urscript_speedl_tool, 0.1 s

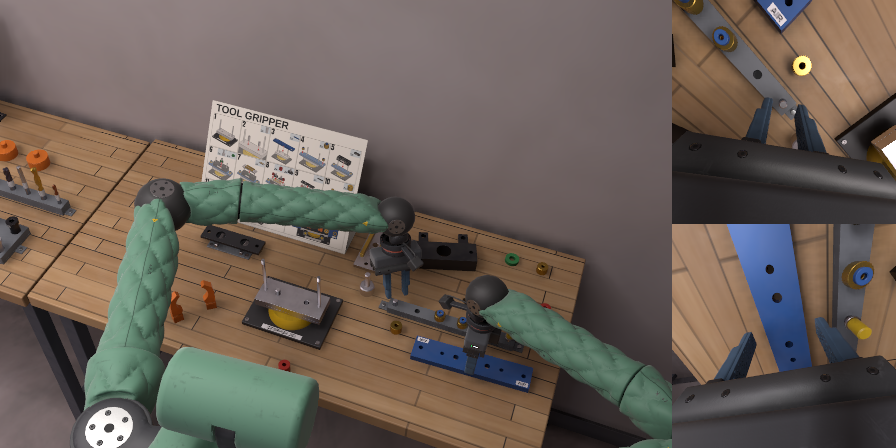R 313 1516 1001, 0 100 0, 32 0 95, 76. L 147 1495 1160, 6 97 -24, -97 0 -26, 30. Base. Camera 1566, 0 74 68, 100 0 0

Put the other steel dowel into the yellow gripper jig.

speedl(in_tool([0.000, 0.000, 0.000, 0.00, 0.00, 0.00]), a=5) # right
rq_move(79) # right
speedl(in_tool([-0.006, 0.013, -0.006, 0.00, 0.00, 0.00]), a=5) # left
rq_move(186) # left
set_base([0.000, 0.000, 0.00])
